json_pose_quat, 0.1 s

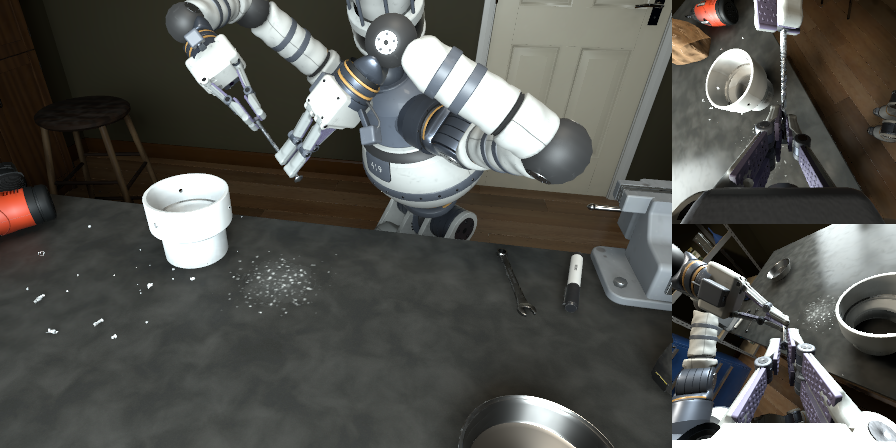R 437 102 188, -11 86 -49, 83 -20 -53, 8. L 420 205 140, 47 -40 -79, -88 -32 -36, 5. Camera 738 812 460, -46 -70 -54, -84 55 0
{"right": {"position": [0.437, 0.102, 0.188], "rotation": [0.465, -0.749, -0.430, -0.194], "gripper": 0.008}, "left": {"position": [0.420, 0.205, 0.140], "rotation": [0.013, 0.743, -0.585, 0.326], "gripper": 0.005}}

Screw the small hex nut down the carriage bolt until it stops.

{"right": {"position": [0.437, 0.102, 0.189], "rotation": [0.481, -0.794, -0.342, -0.142], "gripper": 0.020}, "left": {"position": [0.419, 0.205, 0.140], "rotation": [0.013, 0.742, -0.586, 0.326], "gripper": 0.000}}
